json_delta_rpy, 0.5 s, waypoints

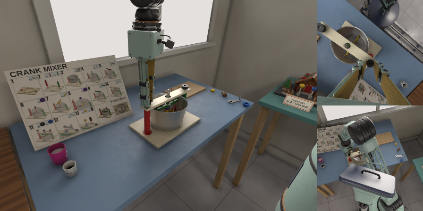R 532 399 177, 0 1 -100, -75 67 0, 29. Base. Camera -10 607 488, 78 -37 -51, -41 -91 3

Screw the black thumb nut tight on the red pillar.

{"arm": {"rotation": {"roll": 0.0, "pitch": 0.0, "yaw": 0.2}, "grip": 0.24}}
